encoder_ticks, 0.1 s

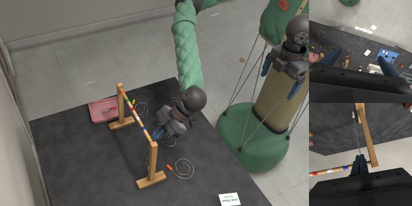R joints 90 -3 -99 60 -131 68 -100, 1025 246 233, 71 -5 -71, 7 100 0, 1. L joints 120 67 -102 118 -73 99 -129, 638 376 449, 0 0 -100, 0 100 0, 110. Torso joints 711. Camera 1383 794 1145, -37 -57 -74, -86 50 4
3071,2010,923,2730,561,2821,905,1,3416,2811,890,3385,1221,3172,576,110,711

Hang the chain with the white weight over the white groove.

3074,2012,923,2740,561,2827,911,0,3416,2811,890,3385,1221,3172,576,110,711
